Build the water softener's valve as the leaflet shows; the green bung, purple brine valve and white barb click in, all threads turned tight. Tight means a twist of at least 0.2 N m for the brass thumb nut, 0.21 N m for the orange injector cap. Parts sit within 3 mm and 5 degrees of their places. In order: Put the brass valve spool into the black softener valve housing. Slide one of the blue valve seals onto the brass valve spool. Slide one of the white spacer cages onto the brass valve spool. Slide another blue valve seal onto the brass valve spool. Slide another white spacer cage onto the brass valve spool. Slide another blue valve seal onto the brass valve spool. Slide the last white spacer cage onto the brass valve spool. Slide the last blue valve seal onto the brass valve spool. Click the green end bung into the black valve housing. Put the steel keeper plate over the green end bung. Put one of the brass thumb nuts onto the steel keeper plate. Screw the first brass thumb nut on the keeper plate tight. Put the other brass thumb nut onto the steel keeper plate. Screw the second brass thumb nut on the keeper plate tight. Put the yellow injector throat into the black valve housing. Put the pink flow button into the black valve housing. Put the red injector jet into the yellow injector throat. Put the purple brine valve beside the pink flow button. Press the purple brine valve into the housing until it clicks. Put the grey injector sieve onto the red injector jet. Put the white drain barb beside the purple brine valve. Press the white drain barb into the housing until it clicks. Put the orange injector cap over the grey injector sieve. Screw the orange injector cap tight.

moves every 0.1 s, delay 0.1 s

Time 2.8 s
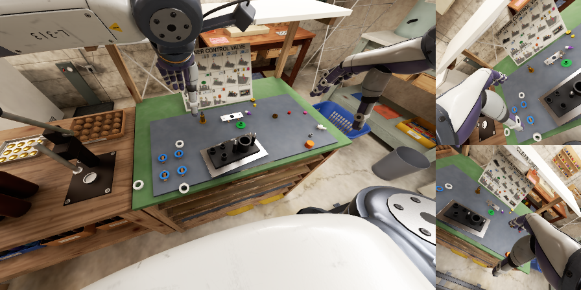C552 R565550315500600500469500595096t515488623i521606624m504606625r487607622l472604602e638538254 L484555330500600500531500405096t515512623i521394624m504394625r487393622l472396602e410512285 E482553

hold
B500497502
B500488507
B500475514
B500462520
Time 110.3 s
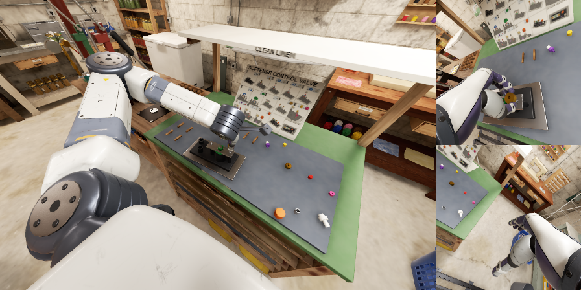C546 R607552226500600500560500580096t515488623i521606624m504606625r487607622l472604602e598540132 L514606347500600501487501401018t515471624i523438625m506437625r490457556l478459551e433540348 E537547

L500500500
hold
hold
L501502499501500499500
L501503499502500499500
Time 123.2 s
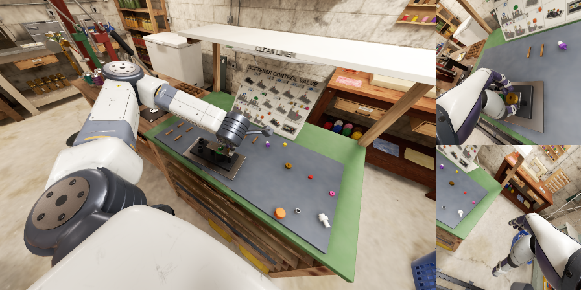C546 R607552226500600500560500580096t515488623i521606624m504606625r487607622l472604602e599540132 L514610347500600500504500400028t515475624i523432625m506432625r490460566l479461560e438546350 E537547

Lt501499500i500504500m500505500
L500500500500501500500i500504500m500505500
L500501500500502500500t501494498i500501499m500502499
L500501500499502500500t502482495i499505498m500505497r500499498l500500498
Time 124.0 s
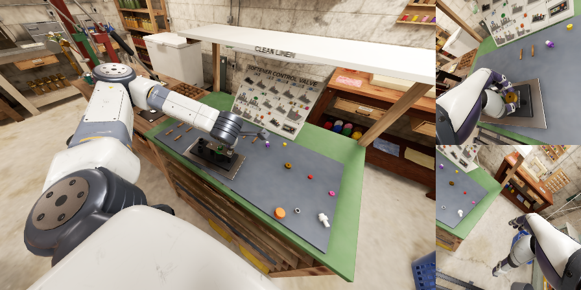C546 R607552226500600500560500580096t515488623i521606624m504606625r487607622l472604602e598540132 L514610347500600499487499401018t514471624i524437625m506439625r490460563l479461557e433546349 E537547

L501500500500556499500r500500497l501499498
L501500500500552499500r500500497l500500498e460502477
L501500500499547499500i498513495l500500498
L501500499499544499500r500499497l500500498
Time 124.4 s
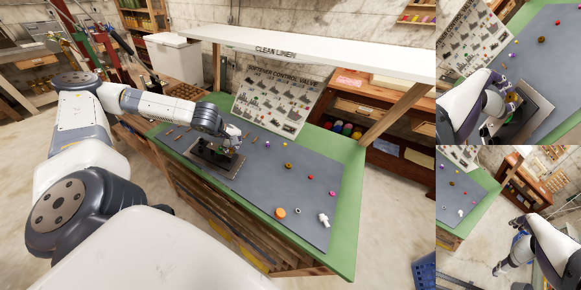C546 R607552226500600500560500580096t515488623i521606624m504606625r487607622l472604602e599540132 L514610347499600500419499441017t515470624i524437625m506439624r490460559l479460554e414549339 E537547

L501501499500543499500
L501500499500541499500
L501500498500541500500r499499499l500499499
L501500498500543500500
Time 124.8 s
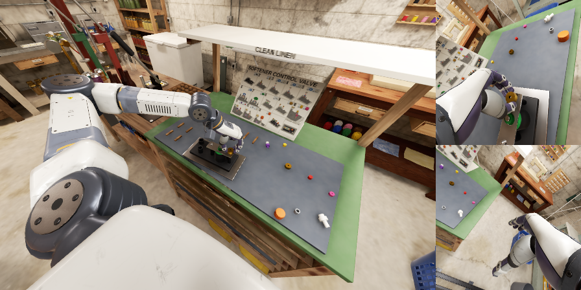C546 R607553226500600500560500580096t515488623i521606624m504606625r487607622l472604602e598540132 L514611347500600500400500494017t514470624i523437625m506439624r490459557l479460552e410549337 E537547

L501500498500545500500e517505512
L500500498499549500500r500498499l500499499
L500500498499554500500
L500500497499558500500
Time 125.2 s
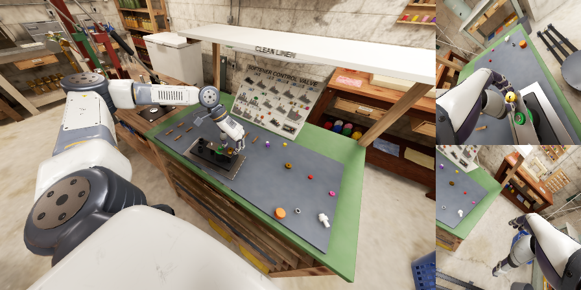C546 R607552226500600500560500580096t515488623i521606624m504606625r487607622l472604602e599540132 L514610347499600500416499554017t514470624i523437625m506439624r490458556l478459551e416549341 E537547

L499500497500559499500e547500520
L499500497500560500500
L498500498500560501500
L498500498500560501500e551495512
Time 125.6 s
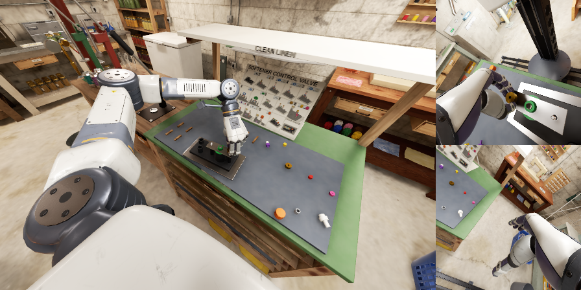C546 R607552226500600500560500580096t515488623i521606624m504606625r487607622l472604602e599540132 L514610346501600500479500598017t514470624i523437624m506439624r490457556l478459551e433550349 E537547

L498500498500558501500
L498499499500541501500e531491504
L498500499500520501500
Lt503473490m500509496
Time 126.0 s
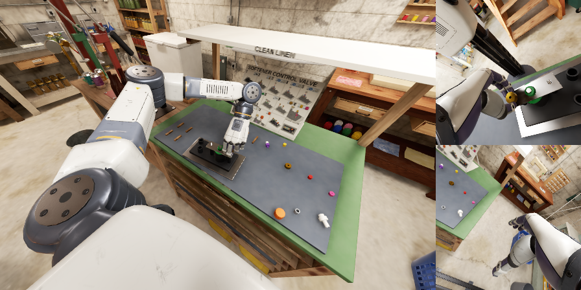C546 R607552226500600500560500580096t515488623i521606624m504606625r487607622l472604602e598540132 L514610346501600499543500590017t515471624i523437624m506440624r490457556l478459551e450549352 E537547

hold
hold
L498500499501495501500t502483495i499508498m500505498
L498500499501487501500t500497500i500501500m500501500
